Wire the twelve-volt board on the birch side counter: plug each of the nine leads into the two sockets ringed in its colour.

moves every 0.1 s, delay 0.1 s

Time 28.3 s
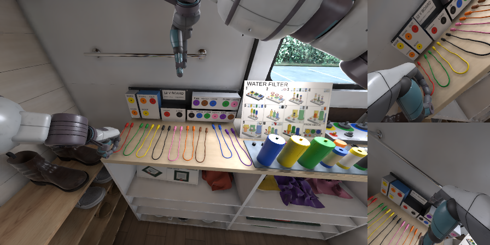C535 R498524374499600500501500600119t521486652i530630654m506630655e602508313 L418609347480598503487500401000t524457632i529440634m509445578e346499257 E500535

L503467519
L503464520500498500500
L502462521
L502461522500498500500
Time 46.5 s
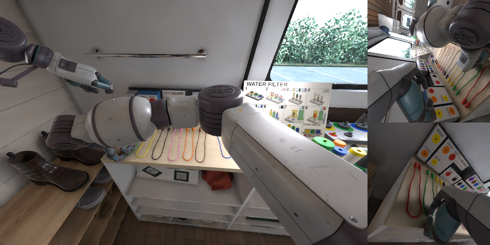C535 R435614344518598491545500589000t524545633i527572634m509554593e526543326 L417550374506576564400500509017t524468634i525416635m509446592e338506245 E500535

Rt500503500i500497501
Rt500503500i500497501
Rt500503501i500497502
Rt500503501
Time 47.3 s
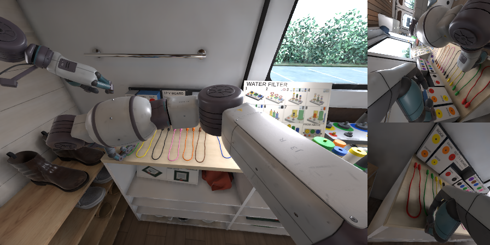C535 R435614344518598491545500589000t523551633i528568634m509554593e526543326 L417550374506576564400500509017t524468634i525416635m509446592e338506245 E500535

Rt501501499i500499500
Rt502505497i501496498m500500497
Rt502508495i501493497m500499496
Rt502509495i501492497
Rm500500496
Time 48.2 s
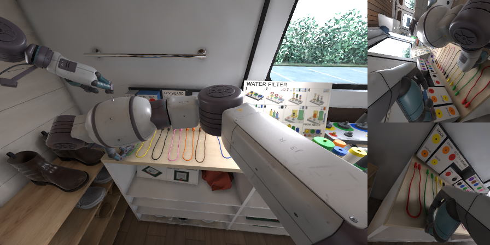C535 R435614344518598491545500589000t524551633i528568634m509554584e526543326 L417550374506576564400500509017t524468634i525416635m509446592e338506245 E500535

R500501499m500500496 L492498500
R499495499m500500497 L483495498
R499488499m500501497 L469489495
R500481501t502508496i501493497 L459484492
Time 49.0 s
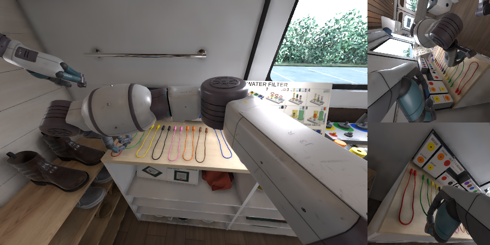C535 R436600348518598491545500589000t524550634i528567635m509556578e527535325 L391540369507576565400501510017t524468634i525416635m509446592e333515234 E500535

R504462524 L449481491
R504461525e503468498 L453483492499499501500
R505463526501500499500e500458495 L463486494
R505464526503500499500t501505497e500465495 L472490496
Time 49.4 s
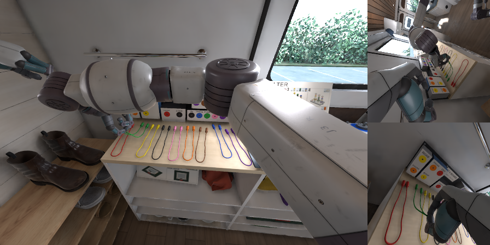C535 R437585356518598490545500589000t524550634i528567635m509556578e529526325 L374533366506576564400501509017t524468634i525416635m509446592e332516231 E500535

R505467527503500500500e502476496 L481490497
R506473528503500500500t502506497i501496498e504484497 L487496498
R507473531504500500500t501505498i500497499 L494497500
R507476530505500500500t501505497 L498500500
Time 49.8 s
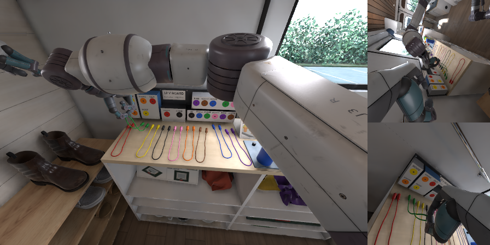C535 R439573368519598494545497589000t524550634i528567635m509556578e529516323 L366530365506577564400500509017t524468634i525416635m509446592e332517230 E500535

R507477530505500500500
R507478530505500500500i501496498
R507479530506500500500e499487497
R506481528507500499500e502495498
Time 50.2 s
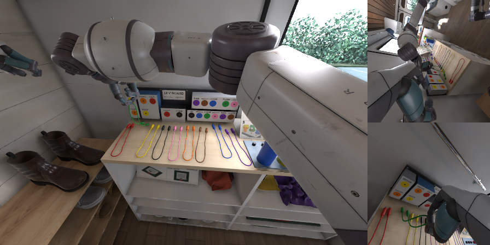C535 R443562382519598501545490589000t524550634i528567635m509556578e530510322 L366530365506577564400500509017t524468634i525416635m509446592e332517230 E500535

R505484524509500499500t502507497i501495498e502497499
R505488522510500499500t502508496i501494497
R504490520510500499500t502509495
R504492518510499499500t501506497i500496498
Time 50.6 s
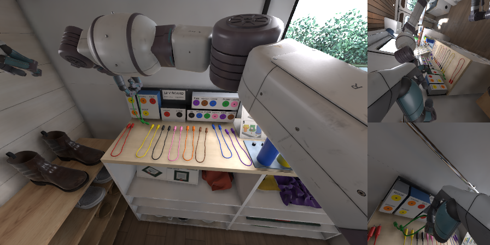C535 R445557391521597512545480587000t524551634i528567635m509556578e530509322 L366530365506577564400500509017t524468634i525416635m509446592e332517230 E500535

R503493517511499499500t501507496i500495497
R503492516511500499500t501505497i500496498
R502491513509500500500i501496498
R501488510506500500500e501500500
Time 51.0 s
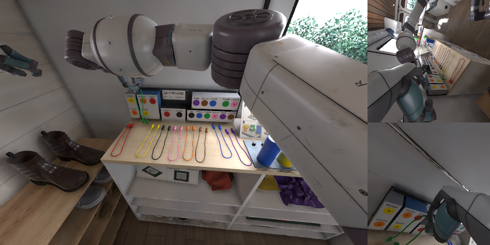C535 R446554398522594525544467583000t523551634i528567635m509556578e530508321 L366530365506577564400500509017t524468634i525416635m509446592e332517230 E500535

R501484505
R501483502
R500484500501500500500
R500488500 L500500500
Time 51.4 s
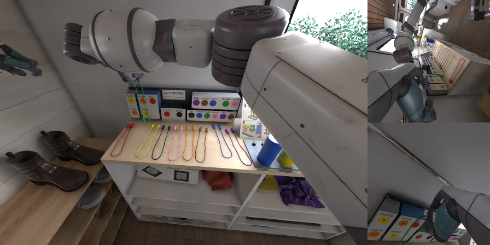C535 R447546400522593529544464582000t524551634i528567635m509556578e530506321 L366530365506577564400500509017t524468634i525416635m509446592e332517230 E500535

R499493500
R500498500
hold
hold
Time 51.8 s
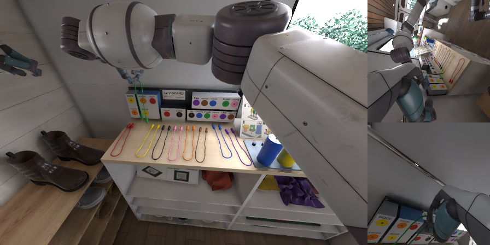C535 R446545400522593529544464582000t524551634i528567635m509556578e530505320 L366530365506577564400500509017t524468634i525416635m509446592e332517230 E500535

hold
hold
hold
hold
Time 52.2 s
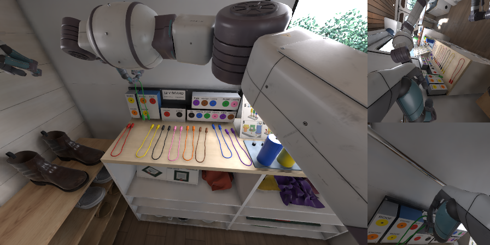C535 R446545400522593529544464582000t524551634i528567635m509556578e530505321 L366530365506577564400500509017t524468634i525416635m509446592e332517230 E500535

hold
hold
hold
hold
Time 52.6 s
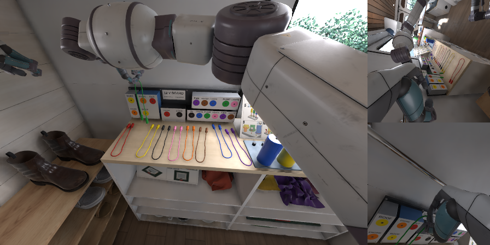C535 R446545400522593529544464582000t524551634i528567635m509556578e530505321 L366530365506577564400500509017t524468634i525416635m509446592e332517230 E500535

R502499500499499500500
R505498499497497500500
R510497497497497500500
R516496496497497501500
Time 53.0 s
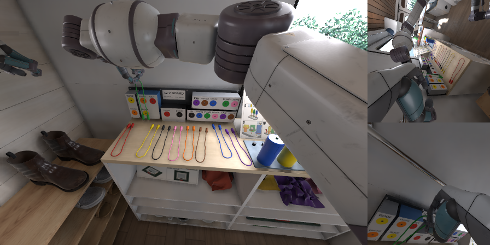C535 R448544400521594527542466584000t524551634i528567635m509556578e533504321 L366530365506577564400500509017t524468634i525416635m509446592e332517230 E500535

R521495494496497501500e528493502
R526494492496497500500t501506497e532491501
R531492489496497500500e538490500
R536491488496497500500t501505497
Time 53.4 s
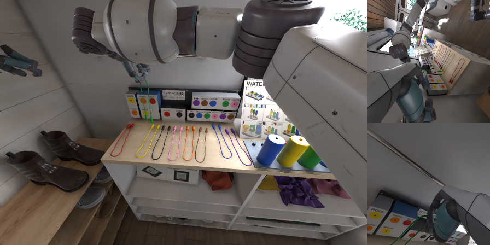C535 R458542396520595524538470587000t524551634i528567635m509556578e546502322 L366530365506577564400500509017t524468634i525416635m509446592e332517230 E500535

R542488487496497500500t501506497
R547488485496497500500t502507496i501494497e552493496
R550487484496497500500t502508495e554492493
R551487483496497500500t502509495i501493496e554492490
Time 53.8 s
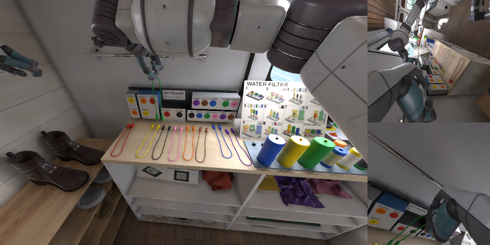C535 R476538390518596521534474590000t524551634i528567635m509556578e567499320 L366531365506577564400500509017t524468634i525416635m509446592e332517230 E500535

R551487483496498500500t502510494i501492496e553494488
R551487484495498500500t502511494e552495486
R551487484495497500500e551496484
R551487484495497499500i502491495
